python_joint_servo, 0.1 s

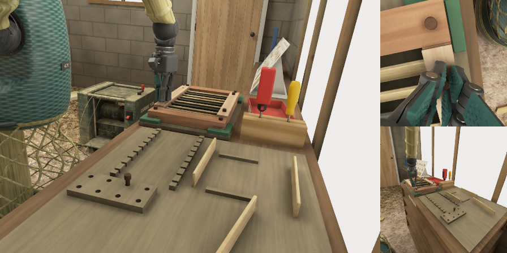R joints 142 15 37 125 -52 -42 19, 562 -27 81, 0 0 -100, -76 65 0, 8. Torso joints 523. Base. Camera 693 -976 344, -3 93 -36, 100 6 7
arm.servo_j([2.473, 0.257, 0.650, 2.175, -0.911, -0.740, 0.326])
arm.gripper.move(0.008)
torso.move(0.523)
base.move(0.000, 0.000, 0.000)

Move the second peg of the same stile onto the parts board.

arm.servo_j([2.410, 0.335, 0.732, 2.174, -1.014, -0.832, -0.077])
arm.gripper.move(0.000)
